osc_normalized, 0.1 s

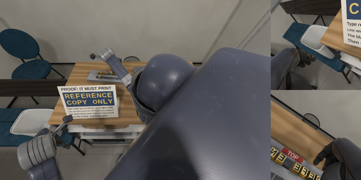R 480 -521 68, -2 4 -100, 38 -93 -5, 17, tips 15 25 124, 15 70 125, 6 43 74, -10 40 66, -22 39 60. L 429 4 97, 0 0 -100, -100 0 0, 96, tips 15 12 123, 21 -106 124, 4 -106 125, -13 -107 122, -28 -104 102. Base. Head -62 54. Camera 68 -66 639, 27 -52 -81, -88 -47 0

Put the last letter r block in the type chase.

[-0.110, -0.007, 0.017, -0.007, 0.022, 0.008, 0.67, 0.000, 0.000, 0.000, 0.000, 0.000, 0.000, 0.000, 0.000, 0.000, 0.000, 0.000, 0.000, 0.000, 0.000, 0.000, 0.000, 0.000, 0.000, 0.000, 0.000, 0.000, -1.00, 0.000, 0.000, 0.000, 0.000, 0.000, 0.000, 0.000, 0.000, 0.000, 0.000, 0.000, 0.000, 0.000, 0.000, 0.000, 0.000, 0.000, 0.000, 0.000, 0.000]
